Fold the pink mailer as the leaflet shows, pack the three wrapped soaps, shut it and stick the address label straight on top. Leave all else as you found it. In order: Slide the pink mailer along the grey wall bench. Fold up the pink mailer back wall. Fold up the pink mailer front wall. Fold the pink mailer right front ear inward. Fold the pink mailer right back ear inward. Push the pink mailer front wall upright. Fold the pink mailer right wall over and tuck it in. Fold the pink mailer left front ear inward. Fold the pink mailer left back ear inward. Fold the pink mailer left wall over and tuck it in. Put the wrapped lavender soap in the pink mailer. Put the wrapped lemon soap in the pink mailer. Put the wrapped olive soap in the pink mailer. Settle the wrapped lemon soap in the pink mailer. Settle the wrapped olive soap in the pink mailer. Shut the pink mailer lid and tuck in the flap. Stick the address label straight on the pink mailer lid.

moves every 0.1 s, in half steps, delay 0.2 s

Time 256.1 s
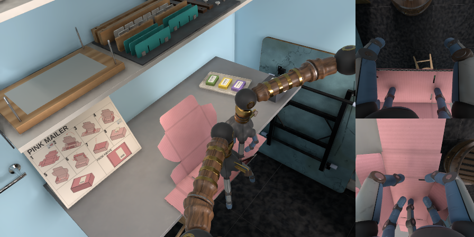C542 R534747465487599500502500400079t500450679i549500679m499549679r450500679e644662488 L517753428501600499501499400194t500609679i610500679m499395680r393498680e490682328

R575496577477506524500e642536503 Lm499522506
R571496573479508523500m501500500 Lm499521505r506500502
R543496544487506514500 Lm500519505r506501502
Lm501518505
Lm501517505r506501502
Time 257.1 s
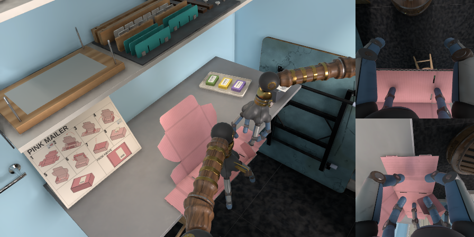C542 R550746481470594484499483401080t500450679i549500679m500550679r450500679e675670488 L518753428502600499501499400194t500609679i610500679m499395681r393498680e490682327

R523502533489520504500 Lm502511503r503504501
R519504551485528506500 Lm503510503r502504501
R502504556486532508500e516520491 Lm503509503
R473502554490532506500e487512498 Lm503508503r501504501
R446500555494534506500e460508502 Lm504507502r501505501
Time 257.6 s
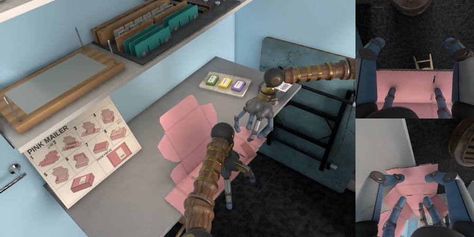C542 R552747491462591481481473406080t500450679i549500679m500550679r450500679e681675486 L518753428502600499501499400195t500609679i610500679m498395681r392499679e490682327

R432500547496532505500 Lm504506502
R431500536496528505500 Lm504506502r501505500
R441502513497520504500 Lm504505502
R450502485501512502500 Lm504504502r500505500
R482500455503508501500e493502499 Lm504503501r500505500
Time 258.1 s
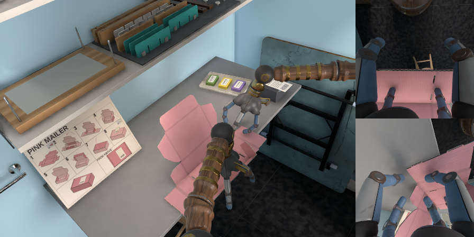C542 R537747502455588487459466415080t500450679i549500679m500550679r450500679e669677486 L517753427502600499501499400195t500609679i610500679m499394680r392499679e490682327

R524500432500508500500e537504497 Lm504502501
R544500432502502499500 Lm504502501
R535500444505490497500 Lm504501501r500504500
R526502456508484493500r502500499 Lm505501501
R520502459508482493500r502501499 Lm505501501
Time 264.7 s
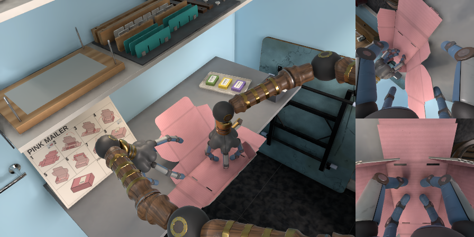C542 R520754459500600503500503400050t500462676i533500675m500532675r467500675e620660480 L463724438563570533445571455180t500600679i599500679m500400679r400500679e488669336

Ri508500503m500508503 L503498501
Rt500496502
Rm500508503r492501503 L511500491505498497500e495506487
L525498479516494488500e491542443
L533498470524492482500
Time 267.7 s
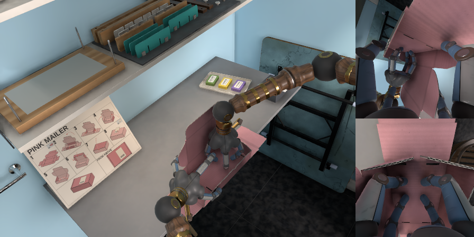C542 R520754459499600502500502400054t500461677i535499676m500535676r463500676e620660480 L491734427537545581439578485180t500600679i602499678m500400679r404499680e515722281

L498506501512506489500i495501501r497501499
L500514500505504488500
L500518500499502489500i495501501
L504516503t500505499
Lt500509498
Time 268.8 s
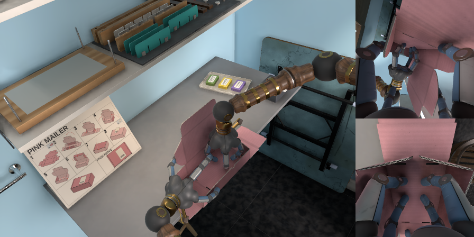C542 R521753458500600501500501400061t500459678i539500678m500539677r460500678e620660481 L489735426546533582446584496172t500592680i599499679m500400679r400500679e517723284

R525400516486500512500t500495500 Lt500521495
R541414528481500515500i503500500m500503500 Lt500523495
R557434539479502519500 Lt500523494
R572456551479504519500e623518527 Lt500524493i498502500
R582476557479506516500e623524518 Lt500525493
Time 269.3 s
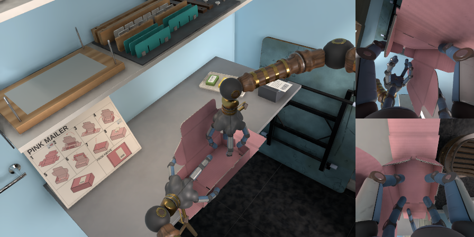C542 R526729462490599490500490400079t500450679i550500679m500549679r451500679e640653489 L489735426546533582446584496173t500593680i599501679m500400679r400500679e517723284

R587492552480508514500e621534508 Lt500526492i498501500
R586508543484512509500e614540498 Lt500526492
R587530532489514504500e603540491 Lt500527492i499500501
R585544521489516501500e594542484 Lt500528492i499499501
R579546513489518501500e585542480 Lt500529492
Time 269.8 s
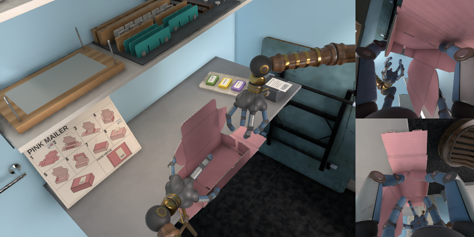C542 R549726475475594476495474404080t500450679i550500679m500550679r450500679e673662490 L490734427546533582446584496175t500595679i599502679m500400679r400500679e517723284

R567542506488520502500e580544475 Lt500529491i498498501
R555532499482524505500e573548470 Lt500530490i498498500r501499500
R543524494479526507500
R538520490477526508500 Lt500531489
R534518488476526511500 Lt500532489
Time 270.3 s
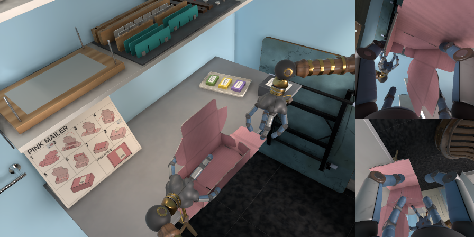C542 R567736477466589470477461411080t500450679i550500679m500550679r450500679e696674483 L490734427546533582446584496176t500596680i600500679m500400679r400500679e517723284

R536518487476526511500 Lt500533489
R535520489475526509500 Lt500533488
R535520489475526509500e555548444 Lt500533488
R533520489478526510500e553546440 Lt500533487r500499501
R529524486477526508500e548548439 Lt500534487i498500501
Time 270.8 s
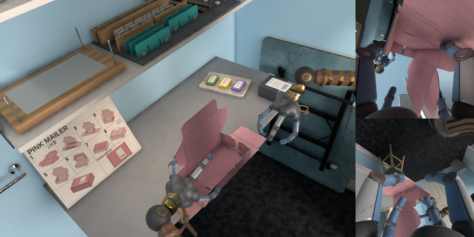C542 R577741474449577462462440430080t500450679i550500679m500550679r450500679e714689468 L490734427546533582446584496177t500597680i600500679m500400679r401500679e517723284

R522530486476528507500 Lt500534487
R514534485477528504500 Lt500534487
R510536485477528504500 Lt500515496i496500501m500503501r502500501
R506542485477526504500 Lt500502500i491500502m500508502r508500502
R505550488481522504500 Lt500496501i486500502m500513502r513500502
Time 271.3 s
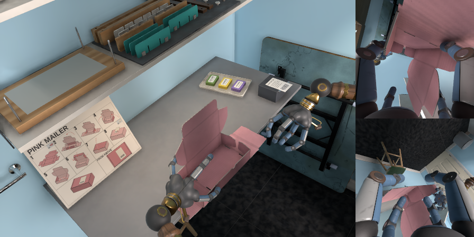C542 R583748470433564462452424457080t500450679i550500679m500550679r450500679e724703450 L490734427546533582446584496177t500597679i600500679m500400679r400500679e516723284

R500564496488516502500e498536460 Lt500498501
R493562504494510501500e486526480 Li492503501m500504500r504500500
R481534515497504499500 Lt500506499i496503500m500498499r499500499
R472508527 Lt500508498i498503500m500495499r496500499
R469498531 Li500503500m500494499r495500499
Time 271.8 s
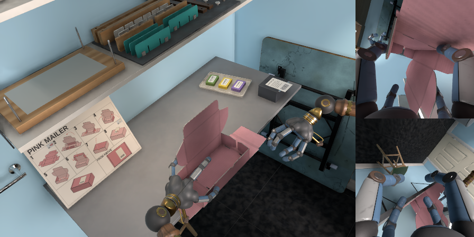C542 R582763470426557465449418475080t500450679i550500679m500550679r450500679e722712442 L490736427546534582447584495156t500588681i594497680m500412681r410500681e516723284

R473484525 Lt500509498i500502500m500495499r495500499
R485450511500498500500 Lt500510499i501502500m500496499
R497432502503496501500e504472528 Lr497500499
R501442497507490505500e503474526 Lm500498500r498500500
R500458496511484508500e494482522 Lt500510499i500502500m500498500
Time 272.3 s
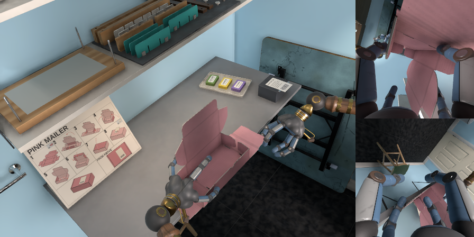C542 R575756476427557464448418475080t500450679i550500679m500550679r450500679e718708450 L490736427547533582447585496163t500588680i596498679m500405679r404500679e517723284

R498466497511480508500 Li500501500r499500500
R499472498510484506500r500501499
R500484496
R500494496501498502500
Lm500499500
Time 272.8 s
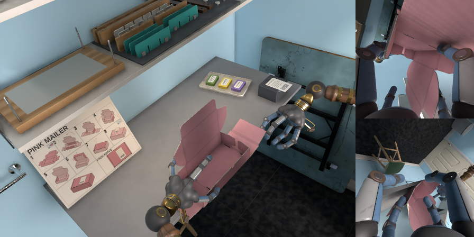C542 R575747475429558459456419461080t500450679i550500679m500550679r450499679e717704454 L490735427547533582447585496166t500589681i598499679m500403679r401500679e517723284

Rr500502500
hold
hold
R501496497
hold
hold
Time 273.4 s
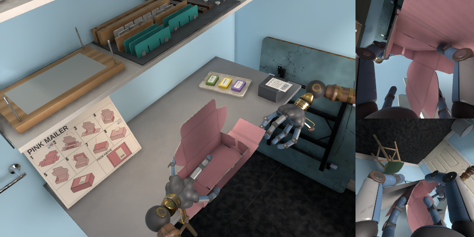C542 R575746475429557459457418461080t500450679i550500679m500550679r450500678e717705454 L490735427547533582447585496167t500589681i598499679m500402679r401500679e517723284

Rr501501501
hold
R499498498
R497490495505492502500
R493480492510484506500
R491474492512480509500
R492474491514480508500r501502499
R489476488514480508500
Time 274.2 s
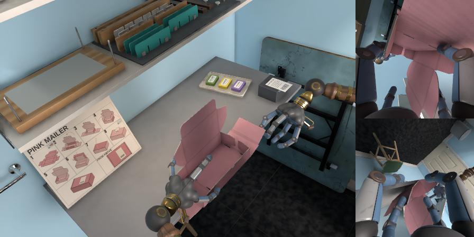C542 R575743474431557456462419454080t500450679i550500679m500550679r450500679e715703456 L490735427547533582447585496167t500589681i598499679m500402679r401500679e517723284

R486480487512482509500
R486482487512482509500
R486482487512482509500
R485484486511484508500e481490520
R483486486511484508500
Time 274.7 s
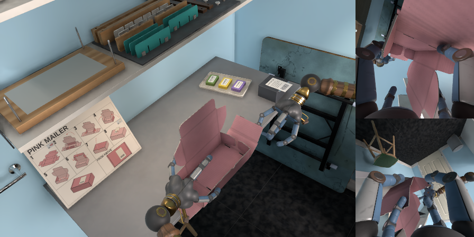C542 R571738472434557451478423439080t500450679i550500679m500550679r451500678e711702460 L490735427547534582447585496167t500589681i600499678m500402679r401500679e517723284

R483488486509484508500r499502500
R483488486509484508500
R483492486509484508500
R484494488510484510500r499501501
R482496489510484510500
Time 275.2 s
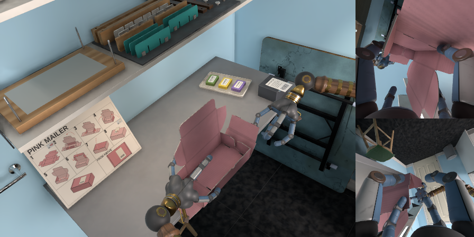C542 R567734469437557447494429430080t500450679i550500679m500550679r451500678e706701464 L490735427547534582447585496167t500589681i600499678m500402679r401500679e516723284

R483496491511484508500
R498506505512484505500
R518518524514484504500e493486513
R530524536515486503500r499500500e500484512
R533526539517486502500r499500500e501484511
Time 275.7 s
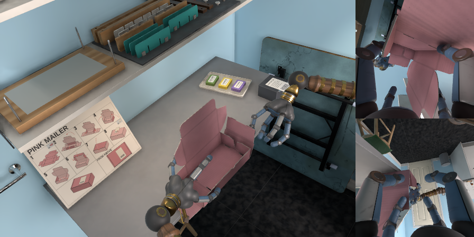C542 R565735469442559444510437423080t500450679i550500679m500550679r451501679e702700466 L490735427547534582447585496167t500589681i600498678m500402679r401500679e517723284

R534532545520486498500e500480516
R534538552526488492500r499500500e497472523
R499526560518494492500e469470531
R456508564e433472540
R432500566500502496500r500499500e412474543
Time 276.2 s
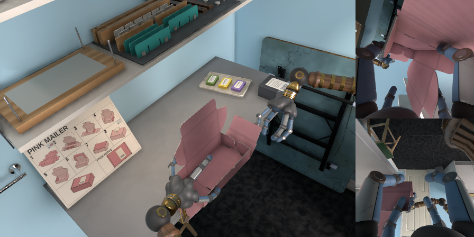C542 R574744482449569449519451415080t500450679i550500679m500550679r450501679e700694471 L490735427546534582447585495167t500589681i600498678m500402679r401500679e517723284

R426496564498504497500e407474539
R431484528493506504500e429490521
R438474480487506510500e457510501
R442464450486504512500r500501500e473520492
R444460442487502514500e476522490
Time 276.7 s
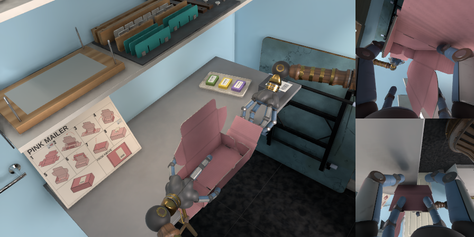C542 R556743495449567447518448417080t500450679i550500679m500550679r450499679e681690478 L490736427546534582447585495166t500588681i600498678m500402679r401500679e517723284

R444468442490502510500e475518491
R448478444494500506500r500501500e472512495
R455486449499500503500e474508499
R464492456502500499500e478502501
R470496464508500493500e476484511
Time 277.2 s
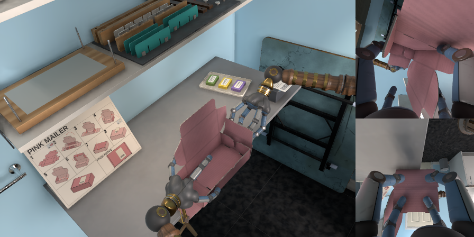C542 R541735480443558442522442421080t500450679i550500679m500550679r451500679e676694476 L490736427546533582447585496167t500588681i600498678m500402679r401500679e517723284

R472500467515500487500
R472508467521500481500r499502500
R475516473522500478500m499501501r498502501
R485514481516500484500
R493506492r498501501
